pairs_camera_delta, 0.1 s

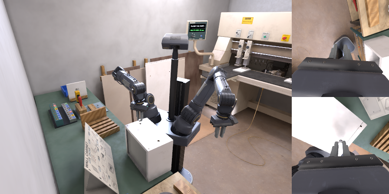R -41 148 1201, 1 90 44, -93 -15 33, 13. L 410 214 993, 1 90 43, -99 7 -12, 20. Base. Camera 946, -1 -90 -43

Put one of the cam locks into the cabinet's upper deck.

R: position x=+0 y=+3 z=+5 grip=-13 | L: rotation rx=-0.1 ry=+0.0 rz=+0.0 | base forward=+0 left=+0 turn_left=+0.0
